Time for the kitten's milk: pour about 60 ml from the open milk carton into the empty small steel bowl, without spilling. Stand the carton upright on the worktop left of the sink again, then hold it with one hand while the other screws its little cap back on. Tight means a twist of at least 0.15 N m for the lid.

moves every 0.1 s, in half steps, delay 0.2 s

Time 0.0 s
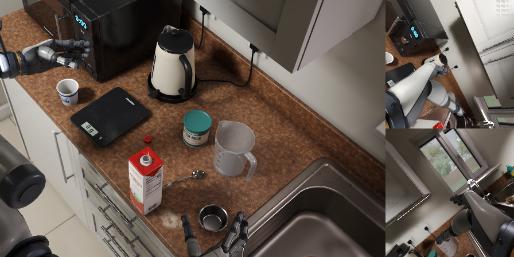C552 R527718361511506599595470492096t515488623i521606624m504606625r487607622l472604602e459762276 L445707463600503491492468406096t515512623i521394624m504394625r487393622l472396602e359755448

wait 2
Li501500500r500511501l500502501
Li502500500m501500500r500542494l502524507
Li502500500m502500500r502563467l506554496
Lr503551448l507561468
Ll505539455
Ll501511465
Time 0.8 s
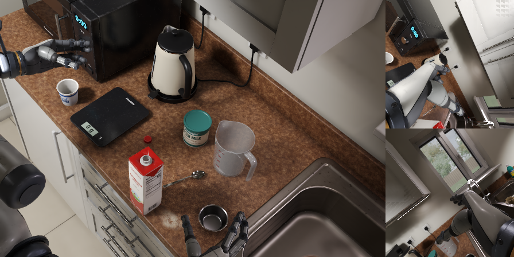C552 R527718361511506599595470492096t515488623i521606624m504606625r487607622l472604602e459762276 L445707463600503491492468406096t515512623i523395624m505394625r488450603l476437606e359755448

Ll500500486
Lr500499495l501500495
R498504502500498500500 Ll501499496
R495512509498496502500 Lr500500498l501500498
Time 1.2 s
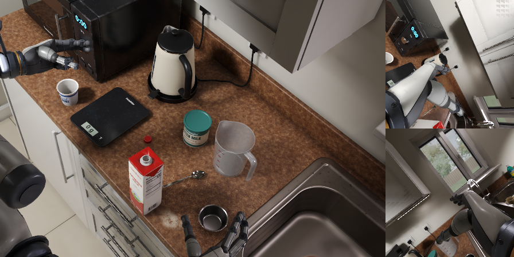C552 R527718361511506599595470492096t515488623i521606624m504606625r487607622l472604602e459762276 L445707463600503491492468406096t515512623i523394624m506394625r490461570l478462563e359755448

R491528518497492505500 Lr500500499l500500499
R483544529497488507500 Ll500500499
R478560540496482511500
R474570549494478513500
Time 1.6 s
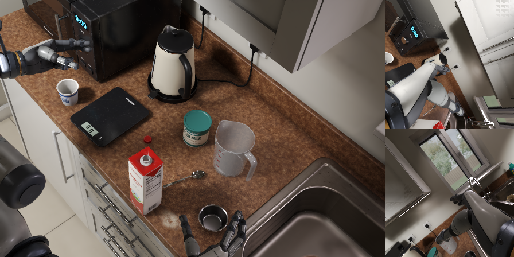C552 R525722364506508599596472497096t515488623i521606624m504606625r487607622l472604602e458762275 L445707463600503491492468406096t515512623i523394624m506394625r490460567l479462560e359755448

R472576551492476513500
R470580554492476513500e530466485
R472580553492476511500e545462489
R470580554492476511500e556462497
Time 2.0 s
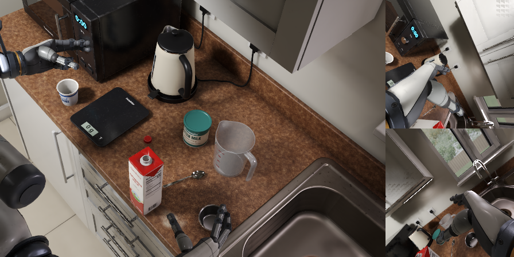C552 R518738374488512599597481514096t515488623i521606624m504606625r487607622l472604602e462756272 L445707463600503491492468406096t515512623i523394624m506394625r490460566l479461559e359755448

R472578553492478513500e549490514
R472578553492476513500
R468574554494474511500
R465572558493474509500
